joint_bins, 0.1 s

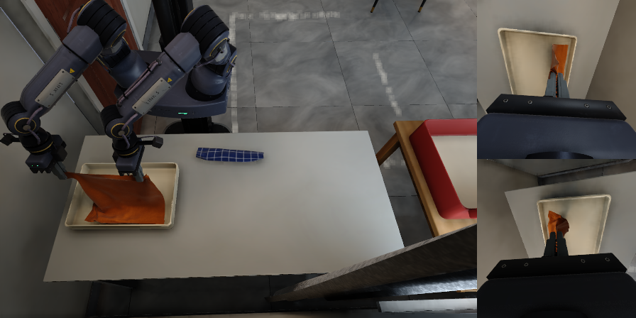R joints -48 60 -83 93 -126 -60 42, 542 -227 218, 23 2 -97, -97 -10 -23, 2. L joints -19 44 15 88 -44 57 -29, 522 8 210, 23 2 -97, 97 11 23, 2. Torso joints 518. Base. Camera 856 342 986, -48 -3 -88, -9 100 1

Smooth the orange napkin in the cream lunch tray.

126 128 130 138 131 135 122 0 126 128 126 137 125 121 135 0 128 128 128 128
